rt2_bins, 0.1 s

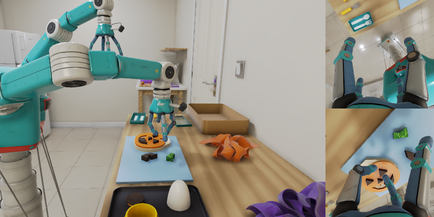R 533 -430 71, 1 0 -100, -95 30 -1, 22, tips 0 -17 123, 95 0 110, 0 18 124, -96 0 109. L 416 -51 344, 0 0 -100, 0 -100 0, 126, tips 0 73 123, 73 0 123, 0 -73 123, -73 0 123. Base. Camera 229 -1073 332, 42 88 -24, 90 -43 2

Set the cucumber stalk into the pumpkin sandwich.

0 127 108 126 128 129 100 210 128 128 128 128 128 127 128 128 128 128 128 128 128 128 128 128 128 128 0 128 128 128 128 128 128 128 128 128 128 128 128 128 128 128
